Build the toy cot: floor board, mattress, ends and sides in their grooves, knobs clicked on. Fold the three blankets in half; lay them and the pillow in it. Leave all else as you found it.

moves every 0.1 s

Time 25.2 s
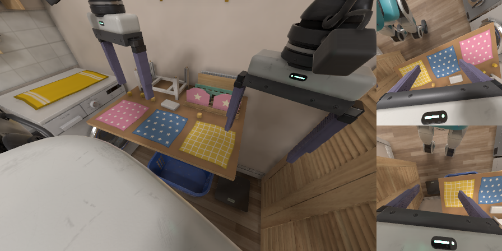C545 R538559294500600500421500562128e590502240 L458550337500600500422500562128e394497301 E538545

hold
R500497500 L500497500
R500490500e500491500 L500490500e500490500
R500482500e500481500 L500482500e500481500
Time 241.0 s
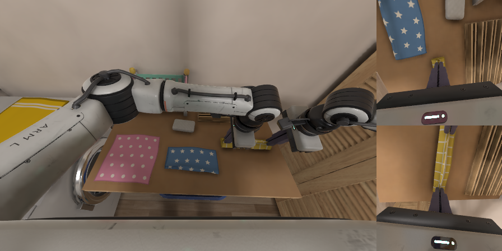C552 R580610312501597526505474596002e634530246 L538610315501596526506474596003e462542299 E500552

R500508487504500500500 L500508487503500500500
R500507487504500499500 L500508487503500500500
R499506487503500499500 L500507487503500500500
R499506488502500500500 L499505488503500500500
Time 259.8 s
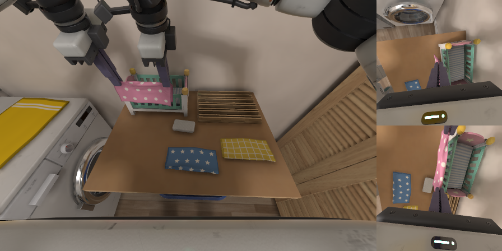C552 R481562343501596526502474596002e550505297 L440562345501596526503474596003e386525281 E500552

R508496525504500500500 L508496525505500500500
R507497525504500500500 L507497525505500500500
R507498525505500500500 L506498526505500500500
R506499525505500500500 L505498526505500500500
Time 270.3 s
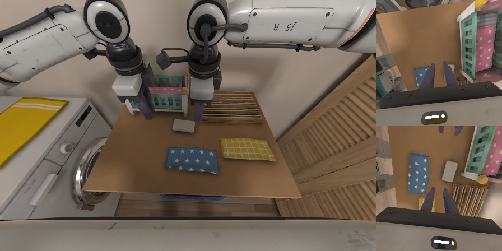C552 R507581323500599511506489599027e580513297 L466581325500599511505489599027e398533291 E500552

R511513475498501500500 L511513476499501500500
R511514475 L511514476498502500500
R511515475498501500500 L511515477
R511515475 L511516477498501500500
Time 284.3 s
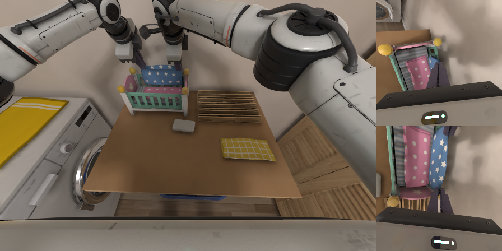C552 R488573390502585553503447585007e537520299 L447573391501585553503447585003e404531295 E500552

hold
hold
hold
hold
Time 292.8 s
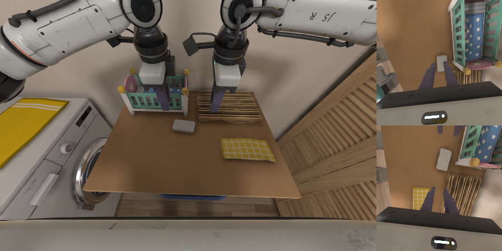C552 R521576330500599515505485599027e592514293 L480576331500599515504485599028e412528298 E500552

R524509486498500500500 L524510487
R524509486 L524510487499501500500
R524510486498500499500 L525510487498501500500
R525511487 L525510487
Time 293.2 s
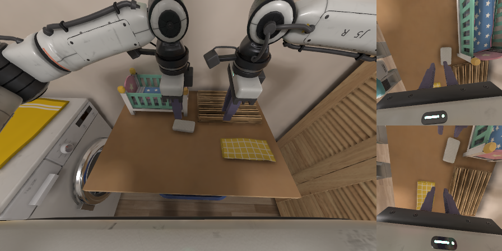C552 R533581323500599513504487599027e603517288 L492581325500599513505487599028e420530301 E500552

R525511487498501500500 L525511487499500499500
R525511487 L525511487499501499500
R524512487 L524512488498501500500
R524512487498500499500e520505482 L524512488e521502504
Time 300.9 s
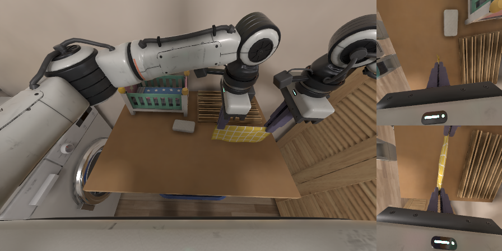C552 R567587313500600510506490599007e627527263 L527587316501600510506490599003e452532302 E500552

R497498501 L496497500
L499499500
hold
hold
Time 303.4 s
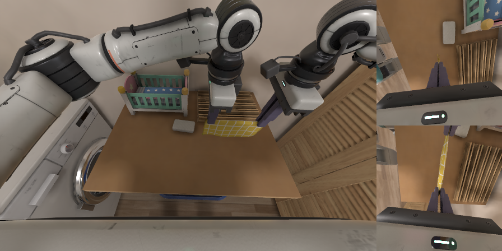C552 R557581316500599511506489599007e622523271 L517581318501599512506488599003e443529303 E500552

R476488506501500500500 L477488505501500500500e478485499
R477489506501500500500 L477488505e476479497
R477489506e484489515 L477489505501499501500
R477490506501500500500 L477490505
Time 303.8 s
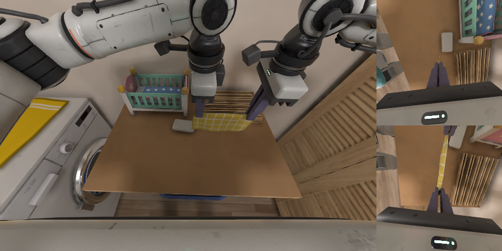C552 R547576318501599512505488599007e614518278 L506576320501599513506487599003e433523302 E500552

R477490506502499500500 L477490506501500500500
R477491506 L477491506501500500500
R476491507 L477491506
R476491507501500501500 L477491507501500500500
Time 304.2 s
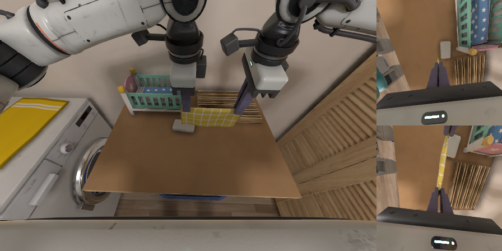C552 R537572321501599514505486599007e606515285 L496572323501599514505486599003e424522300 E500552

R477492507502500501500 L476492507
R476492507502500500500 L476492507501499500500e477491492
R475492508502500500500 L476493507502499501500e478484490
R475493508502500500500 L475493507
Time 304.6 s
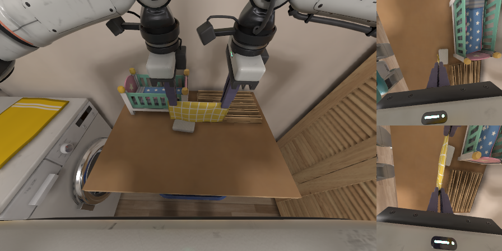C552 R526568324501599516505484599007e597511290 L486568326501599516505484599003e414518297 E500552

R475494508502499500500 L474493507502500500500
R474494508502499500500 L474493508
R474493508502500500500 L474494508502500500500
R475494509502500500500 L475494508
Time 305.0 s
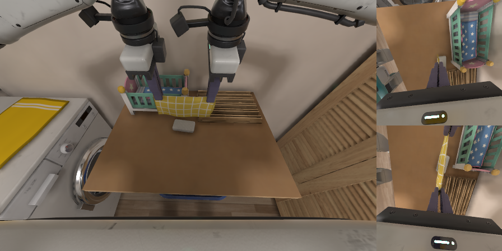C552 R515565327501598519504481598007e586509294 L474565329501598519505481598003e405518293 E500552

R475494509502500501500 L475494509502499500500
R476494510502500501500 L476495510502499500500
R476495511502499500500e476492503 L477495510502500500500
R478495511502499500500e477492502 L478495511502500500500
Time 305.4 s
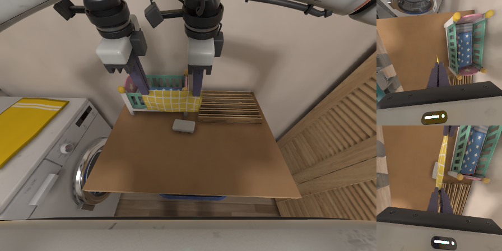C552 R504563332501598521503479598007e575506296 L464563333501598521504479598003e397519289 E500552

R479495511502500500500e478497503 L479494512502499500500
R481495513503500500500 L480494513503499501500
R482495515503500500500 L482495514503500501500
R482495517504500501500 L482495517503500500500
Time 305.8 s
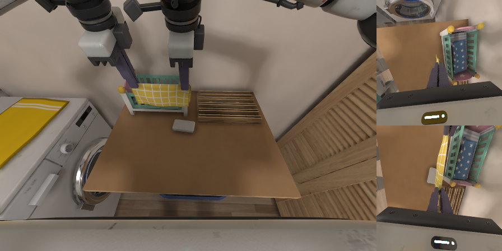C552 R495561338501597524503476597007e565505298 L455561339501597525504475597003e393519286 E500552

R482495520504499501500 L482495520504500500500
R483495523504499500500 L483495522504500500500e495497495
R485495525504500500500 L485495524504499500500
R488496525504500500500 L488496526504499500500
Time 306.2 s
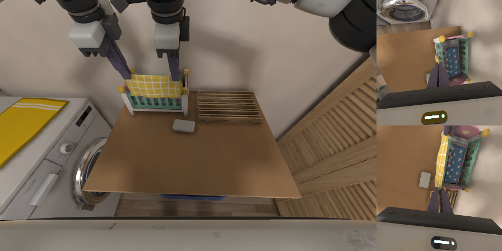C552 R488558347501596529503471596007e556505298 L447558349501595530503470595003e391519284 E500552

R491497526504499500500 L491497526504500500500
R496498526505499500500 L496498526505500500500
R499499526505500500500 L500499526505500500500
R501500527505500500500 L501501527505500500500
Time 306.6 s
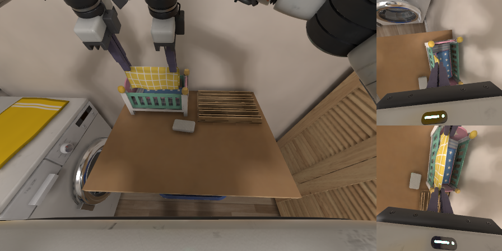C552 R486557359501594535502465594007e549507298 L445557360501594535503465594003e394519287 E500552

R501502528505500500500 L502502528505500500500
R502502529505500500500 L502502529505500500500
R502502528505500500500 L502502528505500500500
R502502527505500500500 L502502526505500500500
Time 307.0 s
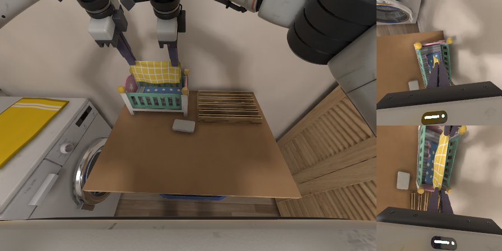C552 R486558371501591541502459591007e544509298 L446558372501591541503459591003e399520290 E500552

R501504526505500500500 L502503525505500500500
R502506524505500500500 L502506523505500499500
R502509521504500500500 L502510522505500499500
R501514520504500500500 L502514520505500500500
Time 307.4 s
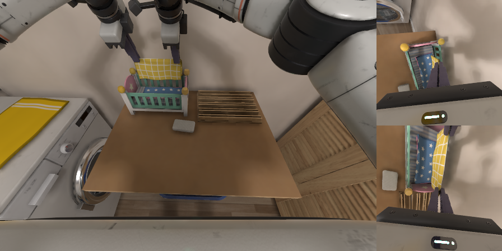C552 R487560380501589546502454589007e539513298 L446560382502589546503454589002e403523293 E500552

R501518518505500500500 L502518518504500500500
R502519516504500500500 L501518515504500500500
R502517513503500500500 L501517512503500500500
R500513508502500500500 L501513509503500500500
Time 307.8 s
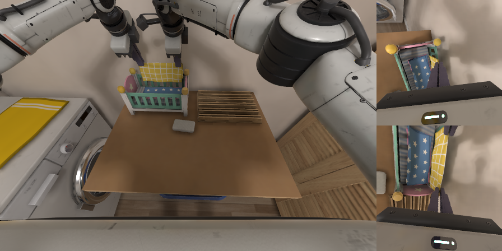C552 R488569388501586551502449586006e537519298 L447569389502586551503449586002e404527294 E500552

R500509505502500500500 L501510505
R500505502 L500504502
R500501501
L500500500
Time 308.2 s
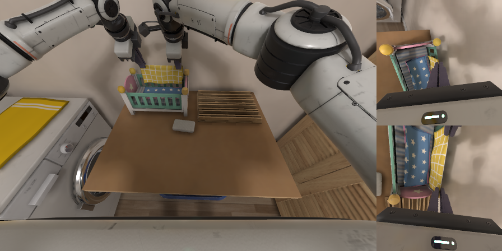C552 R488571390501585553502447585006e537520299 L447571391502585553503447585002e404529295 E500552

hold
hold
hold
hold
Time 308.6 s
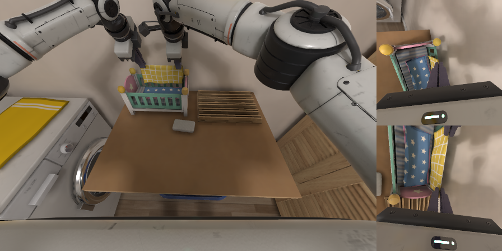C552 R488571390501585553502447585006e537520299 L447571391502585553503447585002e404529295 E500552

hold
R500501500 L500501500
R500503499499500500500 L500503499
R500506498 L500506499499500500500
R500509498499500500500 L500509498498500500500
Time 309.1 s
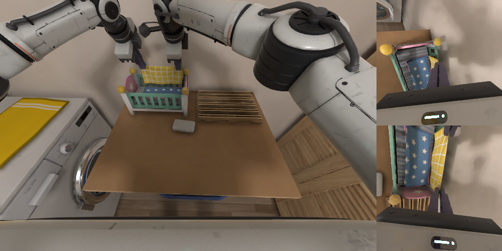C552 R488573389501586552502448585006e537521299 L447573391502585552503448585002e404529295 E500552

R501511498498500500500 L500510497498500500500
R500511497497500500500 L500511496498500500500
R499511495497500500500 L499512496497500500500
R499512494497500500500 L499512495497500500500
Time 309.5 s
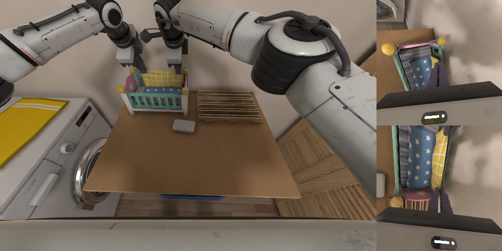C552 R488577388501587549502451587006e537523299 L447578389502587549503451587002e404531295 E500552

R500512494497500500500 L500512494497500500500
R500512494496500500500 L500511494496500500500
R500511493496500500500 L500510494496500500500
R500510492496500500500 L500510493496500500500
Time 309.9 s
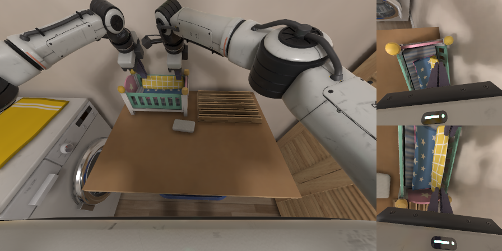C552 R488582386501590545502455590006e537525299 L447582387502589545503455589002e405533295 E500552

R501510492496500500500 L500510491496500500500
R500510491496500500500 L500510490496500500500
R499509490495500500500 L499510490495500500500
R499509490495500500500 L499509490495500500500
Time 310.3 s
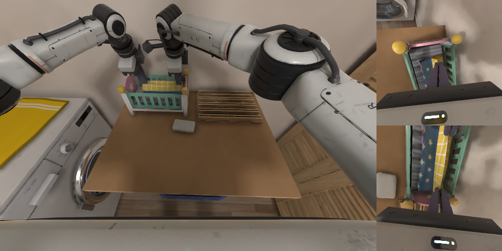C552 R488587381501592538502462592006e537526300 L447587382502592538503462592002e404534295 E500552

R500508489495500500500 L500508490495500500500
R500507489496500501500 L500507489496500501500
R500506489496500501500 L500506488496500501500e497498499
R500506488495500500500 L500506488495500500500
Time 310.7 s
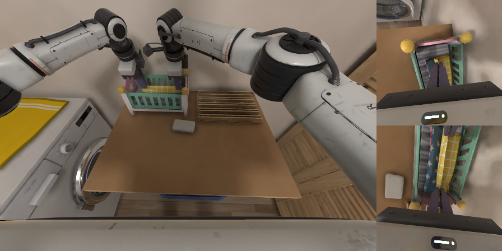C552 R487590376500595532502468595006e539527300 L447591378501595532503468595003e403535294 E500552

R500505488495501500500 L499505488495500500500
R499505488496500500500 L499505488496500500500
R500504489497500500500 L500504489496500500500
R500503490497500500500 L500503490496500500500
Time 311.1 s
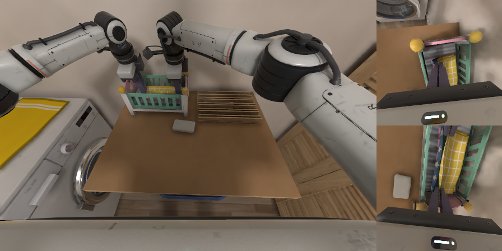C552 R487592371500596526502474596006e540528301 L447593373501596526503474596002e403535294 E500552

R500502493497500500500 L500502493
R500502495 L500501496499500500500
R500501497499500500500 L500501498499500500500
L500500499
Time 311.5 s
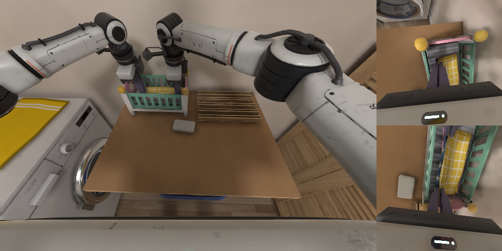C552 R487593369501597524502476597006e541528301 L447593370501597524503476597002e402535294 E500552

hold
hold
R499500500500500500510 L500500500500500500514
hold
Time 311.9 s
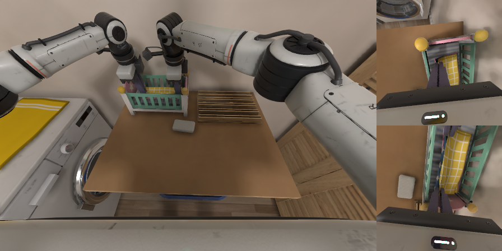C552 R487593369500597523502477597006e541528301 L447593370501597524503476597004e402535294 E500552

R500500500
hold
hold
hold
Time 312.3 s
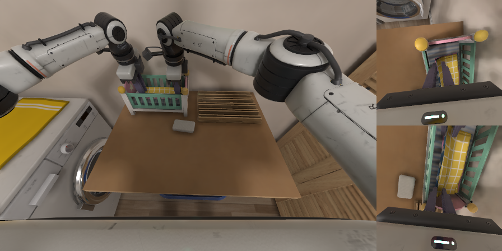C552 R487593369500597523502477597016e541528301 L447593370501597524503476597016e402535294 E500552

R500500500500500500506 L500500500500500500506
hold
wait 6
R500498499 L500498499
R500496499 L500496499
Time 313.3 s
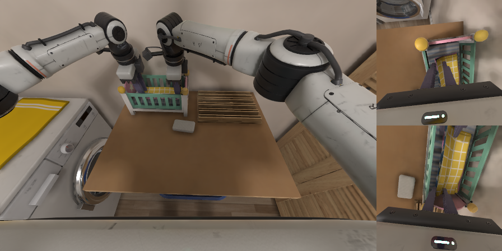C552 R487593369500597523502477597022e541528301 L447593370501597524503476597022e402535294 E500552

R500492499 L500492499
R500487499 L500487499
R500483498 L500483498
R500481497 L500481497
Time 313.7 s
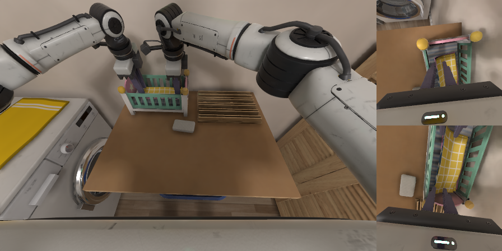C552 R487588368500597523502477597022e541525301 L447588370501597524503476597022e402533294 E500552

R500480495501500500500 L500480495
R501479494 L501479494501500500500
R501481493 L501480493
R501483493501500500500 L501484492501500500500
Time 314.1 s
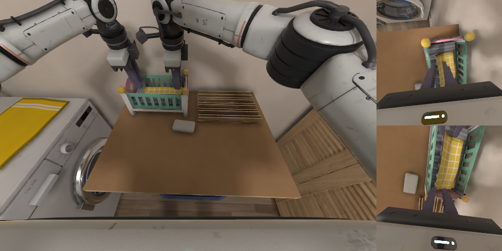C552 R487579366500597525502475597022e544520300 L447579367501597525503475597022e401530293 E500552

R501488493 L500488493e496491497
R501491495 L501492495
R501495497 L501495497
hold
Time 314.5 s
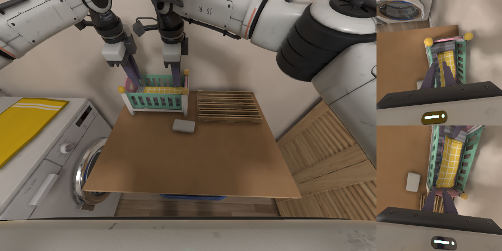C552 R488574364500597526502474597022e546517300 L447575365501597526503474597022e399527292 E500552

hold
hold
R503499497500500500503 L502500497500500500504
R507498493499500500500 L503500493499500499509
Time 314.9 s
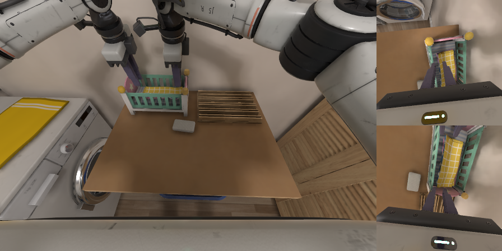C552 R489574363500597525502475597022e548517300 L448574364501597525503475597022e399527292 E500552

R512497488 L505499487498501499500
R516496484498500500505 L507500482497501499515
R520495480497500500500 L510500478497501498500
R523495477497500500500 L512500477496502498507
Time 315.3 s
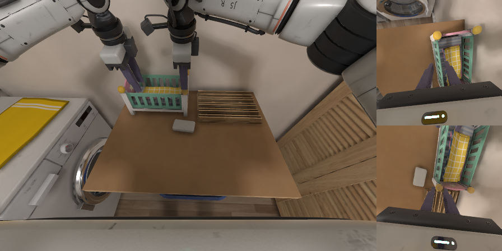C552 R496572355500597523502477597027e558515301 L451574356504598522504478598044e397527290 E500552

R525496475497500500500 L513500477496502498500
R526496476496500500500 L515500479496502498507
R526497477496500500500 L516500482496502498500
R525498477496500500505 L516501486496502498507
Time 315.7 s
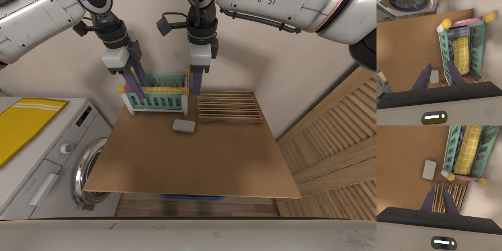C552 R508571345500598519502481598027e573513299 L458574347507598516506484598058e397528290 E500552

R526499477 L517502488496502497500
R527500477497501500509 L519504489497502497507
R527500477497500500500 L521506489497502498500
R526500478497500499504 L523509489497501498506e510501506
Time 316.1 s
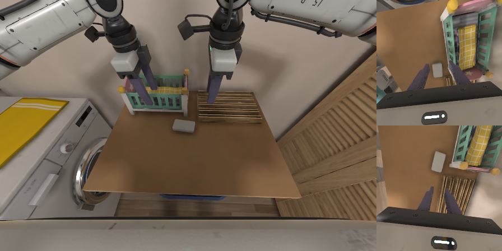C552 R519570335500599516502484599040e587514295 L467576342511599511509488599071e400529292 E500552

R526501478 L523511490497501498500
R527501479497500500503e527499486 L523512491497502497507
R527500479 L524514492497502497500
R527501479497500500504 L523515493498501498507
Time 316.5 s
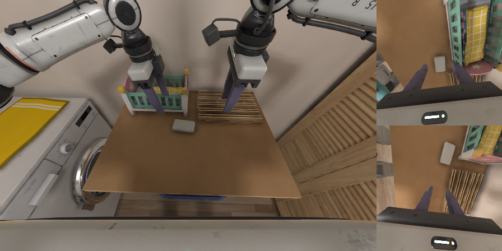C552 R531571325500599513502487599047e599514289 L477582338515599506510492599085e404531295 E500552

R527501479 L523516493498501498500
R527502479498500500503 L521516494497502498507
R528502479497500499500 L519516496497502497500
R529502479497500499503 L518517497498502497500
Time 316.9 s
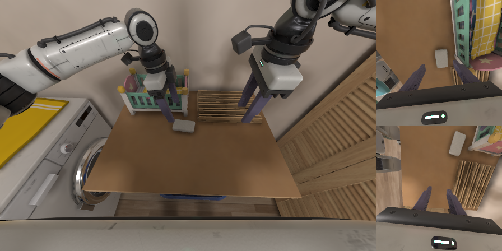C552 R543571316500600510502490599053e610516281 L486589336519598502513496599092e409536297 E500552

R528502480498500500500 L515518498498501498500
R528503480498500500504 L514518499498501499500
R529504480497500500500 L512520500498501499500
R528504481 L511523501498501499503
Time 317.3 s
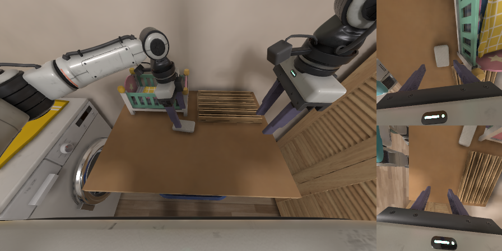C552 R556573307499600507502493600057e621520271 L492598336520598498514499599092e414540299 E500552

R525504483498500499500 L508524501498501499500e506509501
R521504486498500499503 L505523501
R515503490 L502521501
R510502493499500500500 L500518500500500500500
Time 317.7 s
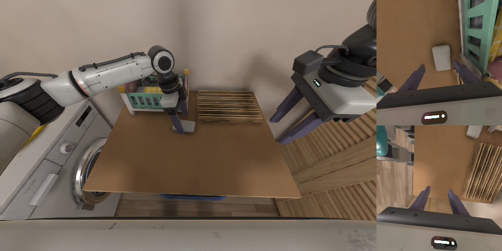C552 R564574302500600506502494600060e627523262 L494608336521598497515500599095e416545299 E500552

R505501496 L500513500
R502500499 L500509500
hold
hold
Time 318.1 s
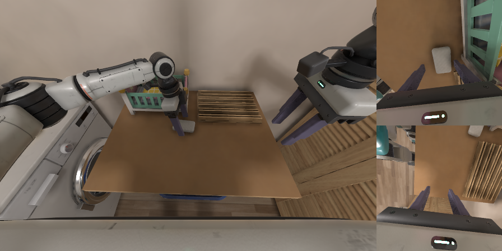C552 R565574301500600505502495600060e628523260 L494611336521598497515500599095e416547299 E500552

L500500500
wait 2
L500502500
L500504500
L500506500
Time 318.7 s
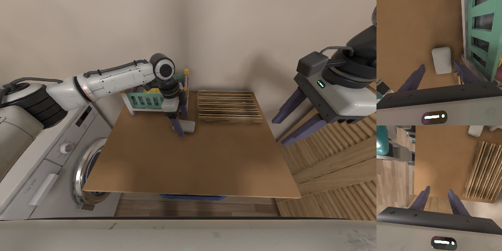C552 R565574301500600505502495600060e628523260 L494612336521598497515500599095e416547299 E500552

L500508500
L500510500
L500510500
L500507500
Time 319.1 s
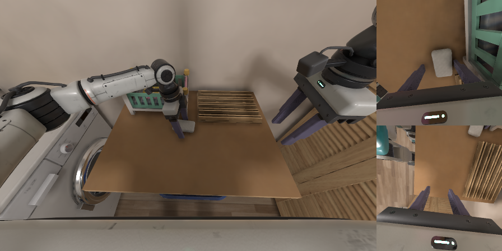C552 R565574301500600505502495600060e628523260 L494616336521598497515500599095e416549298 E500552

L500504500
L500502500
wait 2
L500500500500500500490
hold
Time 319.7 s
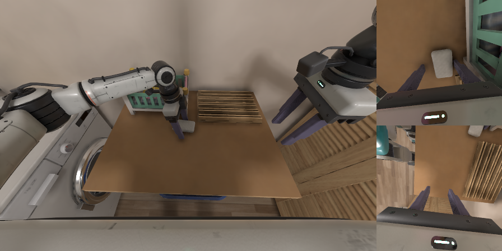C552 R565574301500600505502495600060e628523260 L494617336521598497515500599095e416550298 E500552

hold
hold
L500500500500500500490
hold
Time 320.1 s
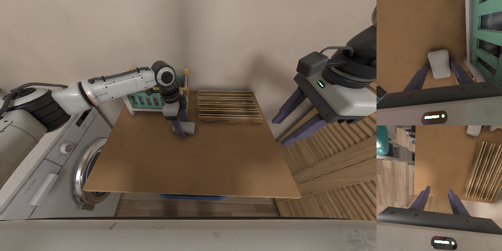C552 R565574301500600505502495600060e628523260 L494617336521598497515500599075e416550298 E500552

L500500500500500500491
hold
L500500500500500500492
hold
